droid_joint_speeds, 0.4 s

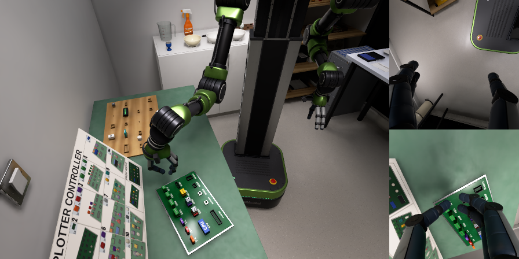R joints 18 28 84 -26 -93 -130, 605 -426 932, -4 14 -99, -27 95 15, 13, tips 0 -15 144, 12 17 147, -12 13 145. L joints 0 -52 138 0 -105 0, 164 221 832, 37 0 -93, -93 0 -37, 126, tips 0 75 145, 12 -74 147, -12 -74 147. Torso joints 644. Base. Camera 1067 -227 1594, -71 -13 -69, -14 99 -4

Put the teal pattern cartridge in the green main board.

[0.54, -0.19, 0.33, 0.19, 0.11, -0.55, 0.87, 0.000, -0.004, 0.003, 0.000, 0.000, 0.000, 0.000, 0.003, 0.004, 0.00, 0.00, 0.00, 0.00, 0.00, 0.00, 0.00, 0.000, 0.000, 0.000, 0.000, 0.000, 0.000, 0.000, 0.000, 0.000, 0.000, 0.000, 0.000, 0.000]
